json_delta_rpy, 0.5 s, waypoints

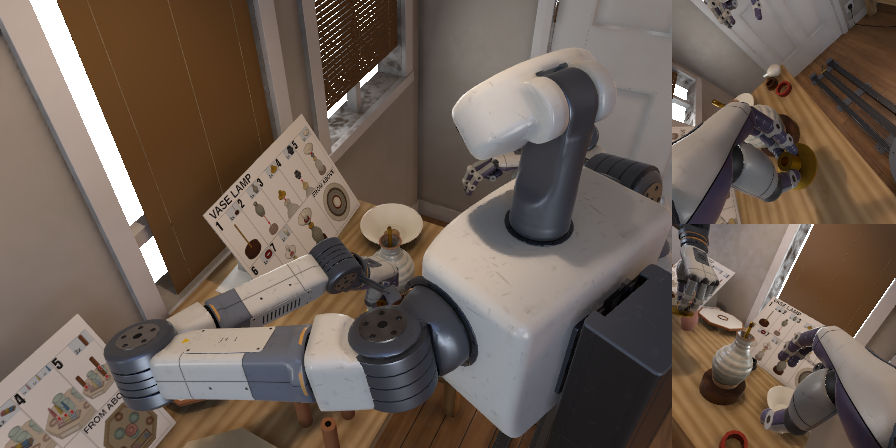R 377 -307 228, 19 55 -81, 57 61 55, 62, tips 15 8 124, 24 85 126, 6 86 125, -10 40 66, -22 39 59. L 330 29 176, 0 0 -100, -26 97 0, 14, tips 14 -27 124, 24 -56 126, 6 -57 125, -10 -41 57, -22 -42 51. Base. Camera -247 485 1066, 62 -40 -67, -61 -79 -9

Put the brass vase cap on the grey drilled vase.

{"right": {"position": {"x": 0.0, "y": -0.1, "z": 0.0}, "thumb": {"thumb_x": 0.1, "thumb_y": -0.4, "thumb_z": 0.0}, "index": {"index_x": 0.1, "index_y": -0.5, "index_z": 0.0}, "middle": {"middle_x": 0.0, "middle_y": 0.2, "middle_z": 0.0}, "ring": {"ring_x": -0.1, "ring_y": 0.7, "ring_z": -0.7}, "little": {"little_x": 0.2, "little_y": 0.0, "little_z": -0.1}}, "left": {"position": {"x": 61.8, "y": -66.2, "z": 69.1}, "rotation": {"roll": 0.1, "pitch": 0.0, "yaw": -5.4}, "grip": 0.00, "thumb": {"thumb_x": 1.1, "thumb_y": -11.7, "thumb_z": -3.2}, "index": {"index_x": -1.6, "index_y": 6.7, "index_z": -2.3}, "middle": {"middle_x": -0.3, "middle_y": 5.0, "middle_z": -2.1}, "ring": {"ring_x": 0.1, "ring_y": -0.9, "ring_z": -1.0}, "little": {"little_x": 0.3, "little_y": 0.0, "little_z": -0.2}}}
